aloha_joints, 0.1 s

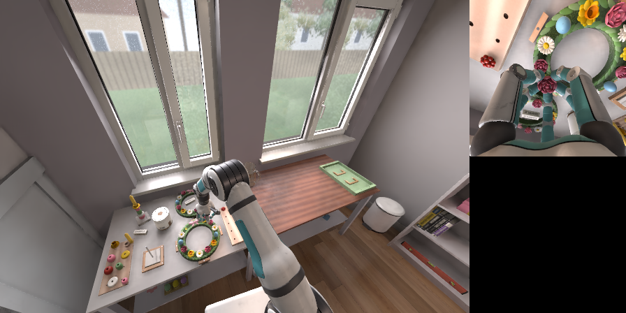R joints -18 53 88 -1 39 -60, 623 179 108, 0 -1 -100, 21 98 -1, 26, tips 0 -22 145, 20 -6 146, 12 16 146, -12 17 145, -20 -7 146. Torso joints 702. Camera 28 165 964, 79 -22 -58, -26 -96 0
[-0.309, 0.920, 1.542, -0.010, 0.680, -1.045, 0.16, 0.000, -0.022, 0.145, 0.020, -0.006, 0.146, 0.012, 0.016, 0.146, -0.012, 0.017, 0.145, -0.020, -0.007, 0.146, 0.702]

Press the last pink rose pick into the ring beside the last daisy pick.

[-0.389, 0.968, 1.444, 0.000, 0.727, -0.982, 0.07, 0.000, -0.001, 0.133, -0.010, 0.003, 0.125, -0.006, -0.009, 0.125, 0.005, -0.007, 0.126, 0.009, 0.003, 0.126, 0.702]
